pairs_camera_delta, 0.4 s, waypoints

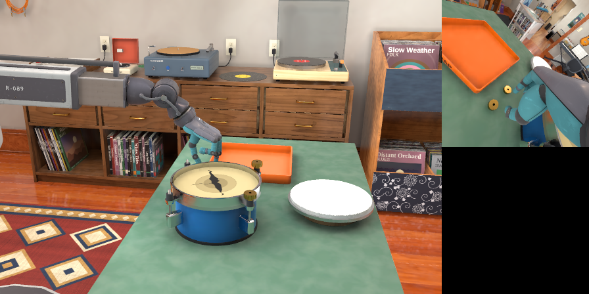R -38 38 1332, -1 93 35, 100 -1 5, 16, tips 15 23 122, 15 72 123, 7 36 87, -8 31 78, -18 32 70. Base. Camera 592, 0 -94 -35

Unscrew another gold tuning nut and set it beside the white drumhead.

position x=+29 y=-43 z=-103 rotation rx=-0.4 ry=+26.7 rz=+10.4 grip=+1 thumb thumb_x=+0 thumb_y=-1 thumb_z=+0 index index_x=+0 index_y=+1 index_z=+0 middle middle_x=+0 middle_y=-1 middle_z=+0 ring ring_x=+0 ring_y=+0 ring_z=-1 little little_x=+1 little_y=+0 little_z=+0 | base forward=+0 left=+0 turn_left=+0.0
